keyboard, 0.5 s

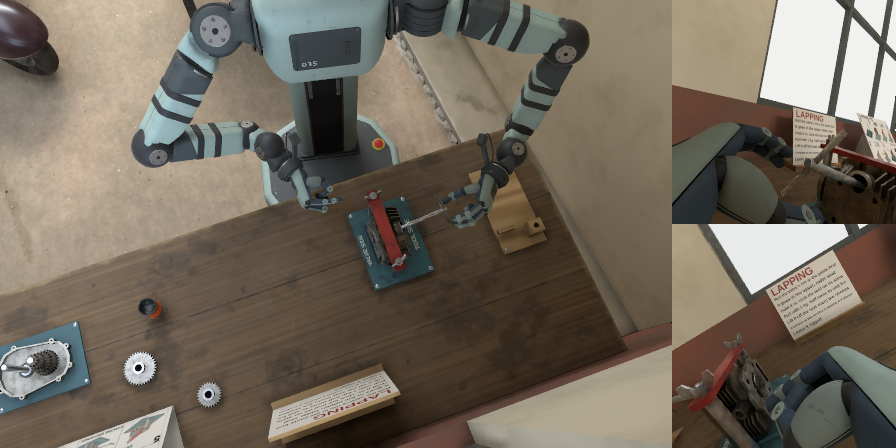R -25 1234 457, 97 17 -16, -16 1 -99, 0, tips 17 37 67, 15 40 104, 5 37 62, -8 34 55. L 233 1219 423, -90 30 -31, -18 40 90, 51, tips 12 -7 105, 21 -71 105, 5 -71 105, -8 -34 55. Base. Camera 1335, -2 95 31, 100 2 0

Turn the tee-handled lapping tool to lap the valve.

L> d7 r3 w2 z2 thumb 1 1 -1 index -1 -1 0 middle 1 -3 0
